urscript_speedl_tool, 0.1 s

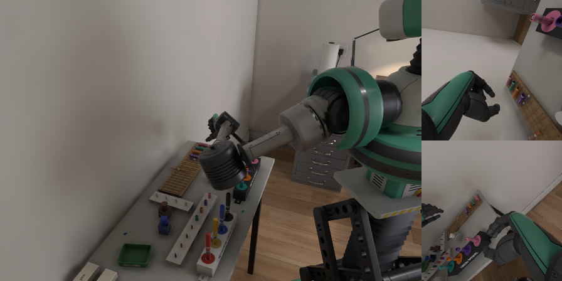R 283 736 1154, -71 30 -64, -51 40 76, 26, tips 15 27 124, 24 67 125, 6 68 125, -10 40 67, -21 39 60. L -1 684 1100, -59 74 32, -43 5 -90, 7, tips 15 -31 124, 15 -63 125, 6 -43 74, -10 -40 66, -21 -39 60. Base. Camera 840, 0 54 84, 100 0 0

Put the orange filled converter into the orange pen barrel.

speedl(in_tool([0.000, 0.000, 0.000, 0.00, 0.00, 0.00]), a=5) # right
rq_move(187) # right
set_thumb([0.000, 0.000, 0.000]) # right
set_index([0.000, 0.000, 0.000]) # right
set_middle([0.000, 0.000, 0.000]) # right
set_ring([0.000, 0.000, 0.000]) # right
set_little([0.000, 0.000, 0.000]) # right
speedl(in_tool([-0.103, 0.108, 0.199, -0.19, 0.60, -0.06]), a=5) # left
rq_move(235) # left
set_thumb([0.000, 0.000, 0.000]) # left
set_index([0.000, 0.000, 0.000]) # left
set_middle([0.000, 0.000, 0.000]) # left
set_ring([0.000, 0.000, 0.000]) # left
set_little([0.000, 0.000, 0.000]) # left
set_base([0.000, 0.000, 0.00])
